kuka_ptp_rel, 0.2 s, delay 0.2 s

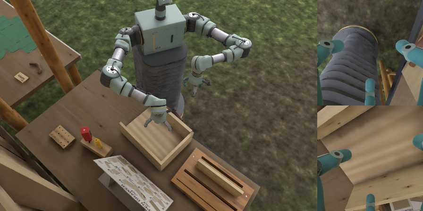R joints 105 33 -113 84 140 -93 106, 542 -195 960, -11 9 -99, 83 -54 -14, 118, tips 0 -41 146, 70 35 143, -71 42 146. L joints 96 30 -92 122 -120 106 36, 398 91 964, 1 -1 -100, 92 -40 1, 90, tips 0 53 147, 46 -27 146, -46 -26 147. Torso joints 355. Base. Camera 1101 -431 2141, -48 20 -86, 35 94 2

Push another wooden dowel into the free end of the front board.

R: PTP_REL {A1 1.55, A2 3.48, A3 -0.84, A4 2.94, A5 -1.45, A6 -0.28, A7 0.74}
R: GRIP(103.9)
R: SET_thumb({thumb_x 0.0, thumb_y -2.7, thumb_z 0.1})
R: SET_index({index_x -12.1, index_y -4.2, index_z 1.8})
R: SET_middle({middle_x 7.7, middle_y -4.9, middle_z 0.1})
L: PTP_REL {A1 0.01, A2 -0.01, A3 0.01, A4 0.05, A5 -0.01, A6 0.02, A7 0.06}
L: GRIP(89.9)
